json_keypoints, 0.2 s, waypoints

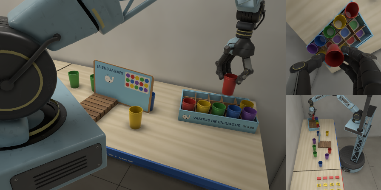R 894 89 211, 0 0 -100, 6 100 0, 51, tips 0 -36 175, 30 31 177, 0 39 178, -30 31 177. Base. Camera 47 -386 584, 53 70 -49, 82 -58 5
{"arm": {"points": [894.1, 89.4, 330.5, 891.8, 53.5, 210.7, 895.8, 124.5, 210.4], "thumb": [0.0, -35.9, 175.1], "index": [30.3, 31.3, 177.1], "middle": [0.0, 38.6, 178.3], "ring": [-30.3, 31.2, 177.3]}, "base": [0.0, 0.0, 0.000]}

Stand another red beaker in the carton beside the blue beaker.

{"arm": {"points": [911.9, 64.1, 315.7, 910.3, 35.4, 195.8, 913.6, 92.4, 195.7], "thumb": [0.0, -30.2, 174.0], "index": [30.3, 32.3, 177.2], "middle": [0.0, 29.4, 176.8], "ring": [-30.3, 32.0, 177.3]}, "base": [0.3, 0.0, 0.000]}
